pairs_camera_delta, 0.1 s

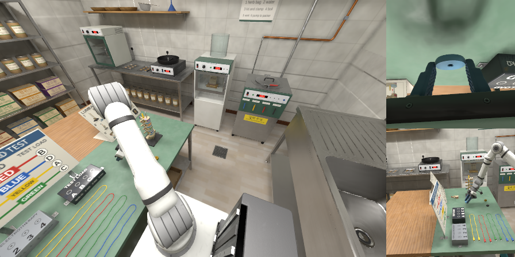R -486 184 859, -58 55 61, -13 67 -73, 44. Base. Head -68 43. Camera 777, 0 -74 -68

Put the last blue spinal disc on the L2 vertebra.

position x=+12 y=-51 z=-24 rotation rx=+0.0 ry=+0.6 rz=+0.5 grip=-10 | base forward=+0 left=+0 turn_left=+0.0
